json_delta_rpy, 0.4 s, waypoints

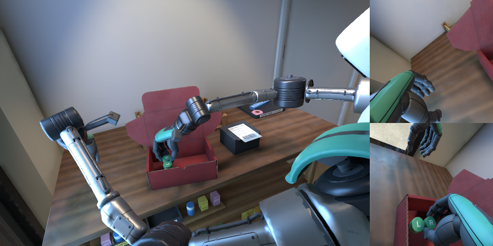R 555 223 81, 8 3 -100, 89 44 8, 21, tips 15 30 124, 21 66 125, 3 66 125, -12 61 122, -28 62 109. L 635 424 132, 1 0 -100, -97 25 -1, 40, tips 15 -20 124, 21 -74 125, 4 -74 125, -12 -75 122, -27 -77 109. Base. Camera 69 494 507, 70 -53 -48, -64 -77 -10

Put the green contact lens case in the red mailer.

{"right": {"position": {"x": 6.2, "y": -2.5, "z": -59.0}, "rotation": {"roll": 0.5, "pitch": -0.6, "yaw": 0.0}, "grip": 0.07, "thumb": {"thumb_x": 0.0, "thumb_y": 9.0, "thumb_z": -2.0}, "index": {"index_x": -1.0, "index_y": -6.0, "index_z": -1.0}, "middle": {"middle_x": 0.3, "middle_y": -4.9, "middle_z": -1.8}, "ring": {"ring_x": 0.0, "ring_y": -0.1, "ring_z": 0.0}, "little": {"little_x": 0.1, "little_y": 0.4, "little_z": 0.0}}, "left": {"position": {"x": 0.4, "y": -0.7, "z": 0.8}, "thumb": {"thumb_x": 0.6, "thumb_y": 0.4, "thumb_z": -0.3}, "index": {"index_x": -0.1, "index_y": 0.5, "index_z": 0.4}, "middle": {"middle_x": 0.0, "middle_y": 0.1, "middle_z": 0.0}, "ring": {"ring_x": 0.0, "ring_y": 0.2, "ring_z": 0.0}, "little": {"little_x": 0.3, "little_y": -0.7, "little_z": 0.4}}}
